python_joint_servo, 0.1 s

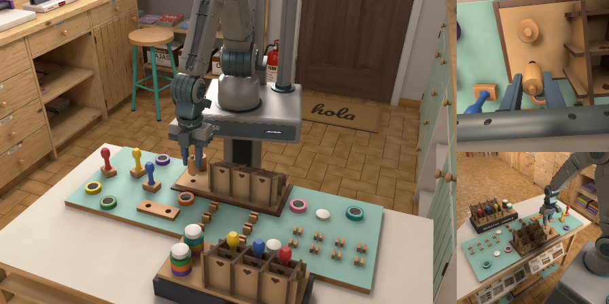R joints 3 22 -11 125 7 34 -5, 451 -80 901, 0 0 -100, 23 97 0, 27. Torso joints 506. Base. Camera 1424 162 1592, -83 -12 -55, -14 99 0
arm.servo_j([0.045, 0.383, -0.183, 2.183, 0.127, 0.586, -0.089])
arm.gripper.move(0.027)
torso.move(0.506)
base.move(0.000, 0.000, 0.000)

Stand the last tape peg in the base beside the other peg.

arm.servo_j([0.055, 0.418, -0.174, 2.188, 0.140, 0.547, -0.102])
arm.gripper.move(0.000)
